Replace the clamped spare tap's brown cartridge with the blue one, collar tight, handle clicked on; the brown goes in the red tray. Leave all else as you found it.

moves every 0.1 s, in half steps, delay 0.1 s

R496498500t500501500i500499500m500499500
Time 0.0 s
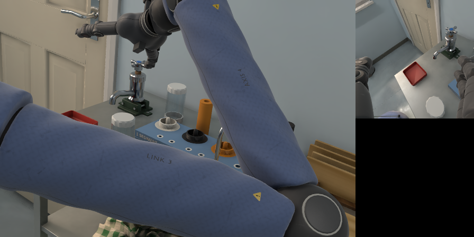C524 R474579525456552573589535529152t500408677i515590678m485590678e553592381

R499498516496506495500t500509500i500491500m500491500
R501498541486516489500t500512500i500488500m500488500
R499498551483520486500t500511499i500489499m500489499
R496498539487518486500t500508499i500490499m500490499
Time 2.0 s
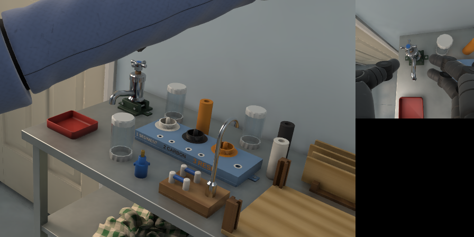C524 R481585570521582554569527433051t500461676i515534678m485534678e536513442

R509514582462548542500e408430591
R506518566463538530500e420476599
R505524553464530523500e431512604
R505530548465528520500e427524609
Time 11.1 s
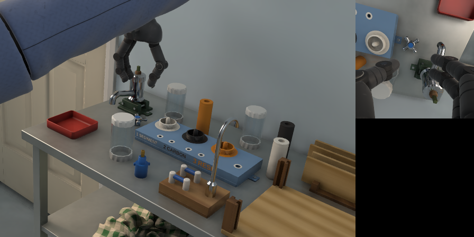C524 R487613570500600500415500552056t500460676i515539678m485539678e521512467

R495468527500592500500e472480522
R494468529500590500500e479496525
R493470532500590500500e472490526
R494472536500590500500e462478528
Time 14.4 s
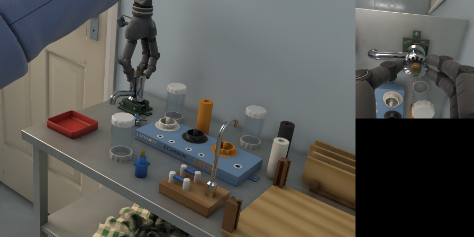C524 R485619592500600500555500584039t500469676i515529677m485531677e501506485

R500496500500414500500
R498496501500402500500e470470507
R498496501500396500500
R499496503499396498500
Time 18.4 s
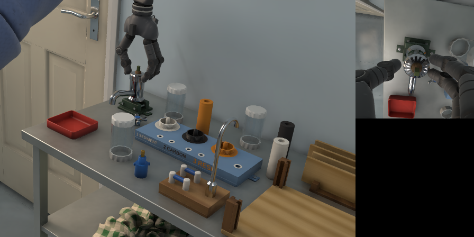C524 R485618593500600501578500437052t500463676i515537678m485537678e487490486

R497498499498606501500t500499500
R499498498498606501500i500499501
R497500499500606500500e523542507
R499498498500598500500
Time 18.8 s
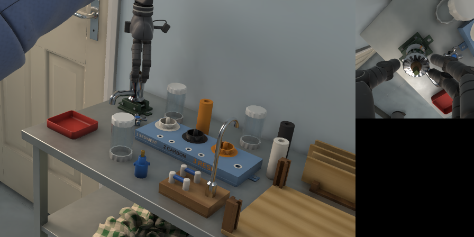C524 R485618593500600500507500400054t500461677i515538678m485538678e496499486

R499496498500588500500
R498496501499584498500e507524510
R497500499497590499500
R497498499500598500500
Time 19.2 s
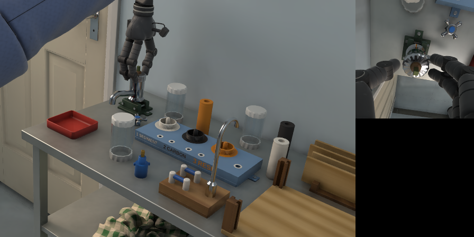C524 R485618593500600500443500418054t500461677i515537678m485538678e500505486

R499498498500600500500e518540505
R501498497500600500500
R497498497500602500500e510534508
R497498497498602501500
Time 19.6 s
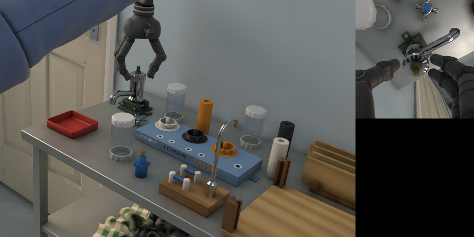C524 R486618593500600500402500480054t500461677i515537678m485538678e504512486

R497496497498600501500
R497498497500598500500
R497498499499596498500e507530506
R497498497500596500500
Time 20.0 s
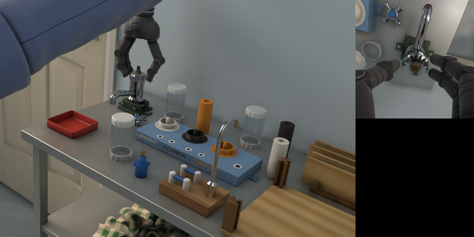C524 R486618592500600500415500553054t500461677i515537678m485538678e507518486

R496498500500596500500e503524507
R496498500500596500500e501516506
R495498498500594500500e499510507
R497498497500570500500
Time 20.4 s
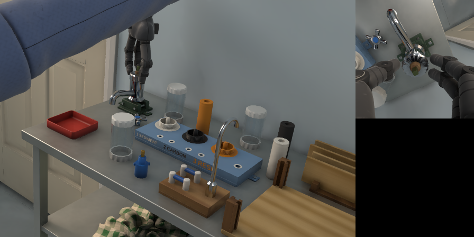C524 R485618592500600500472500596054t500461677i515537678m485538678e509522486

R497498499500534500500
hold
hold
hold
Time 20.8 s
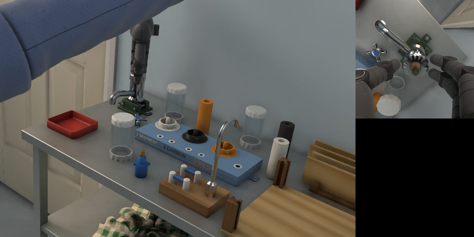C524 R485618592500600500496500600054t500461677i515537678m485538678e509523487

hold
R497496499
hold
R497496497
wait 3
Rt500505500i500494500m500495500e490492507
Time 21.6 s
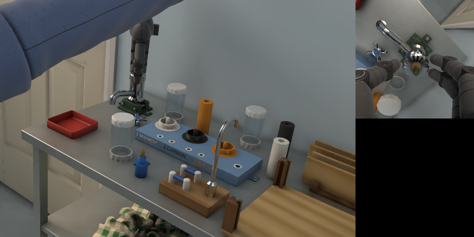C524 R485618592500600500495500600054t500461677i515537678m485538678e509523486

R498498501500498500500e487484506
Rt500505500i500494500e486480504
R497496499500498500500t500505500i500494500m500495500
R497496499500496500500t500499500i500499499
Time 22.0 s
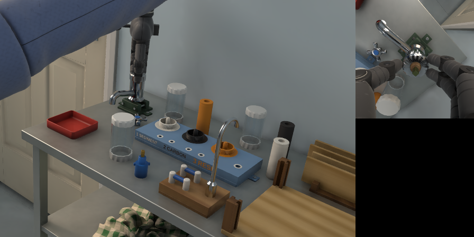C524 R485618592500600500494500600044t500466677i515532679m485533678e508519486

R499498498500494500500t500501500i500498499m500499500
R497498499499492498500t500515496i500488497m500491498e497512508
R497496499499482498500t500529490i500477493m500481494e498510505
R497496499500452500500t500537483i500470489m500473490
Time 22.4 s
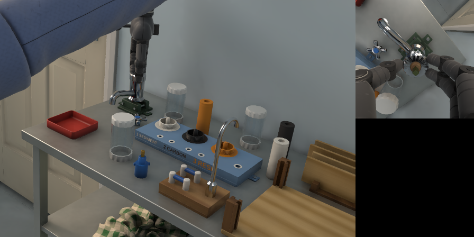C524 R485618592500600500488500599041t500468677i515531678m485531678e508520486

R497496499500422500500t500535484e488484503
R498496501500406500500t500536484i500470489m500472490
R498496501500400500500t500535485
R498494501500400500500e480472505
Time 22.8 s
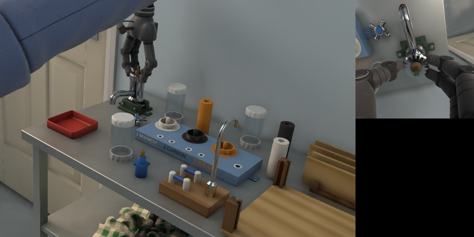C524 R486618592499600500435500576039t500469676i515530678m485531677e507516486

R496496502499398498500
R496496502501398497500
R496496502502400499500e479472503
R496496502500400500500
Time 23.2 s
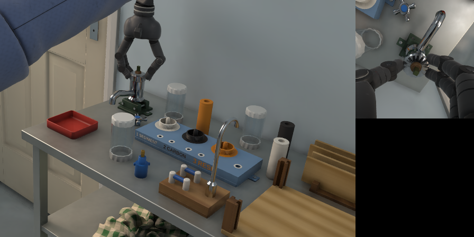C524 R486618592500600500400500510039t500469676i515530678m485531677e503510486

R496494500501398497500
R494494501502396499500e475468503
R494496501502394499500
R494496501502394499500
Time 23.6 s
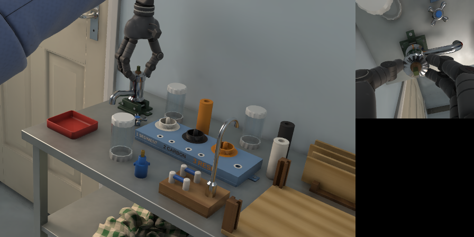C524 R486618593500600500423500437039t500469676i515530678m485531677e498502486

R494496501502392499500
R494496501502390499500e461466507
R494496501502390499500
R494494501502390499500
